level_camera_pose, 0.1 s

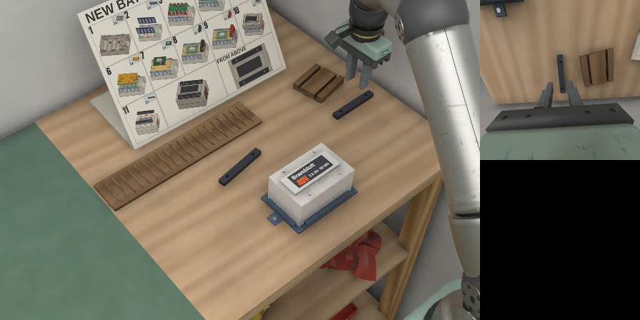R 250 975 1085, 0 100 0, -65 0 76, 27. Base. Camera 1065, 0 75 66, 100 0 0
R562744521500600500435500576027 B500500500

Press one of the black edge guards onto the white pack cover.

R563752523500600500435500576027
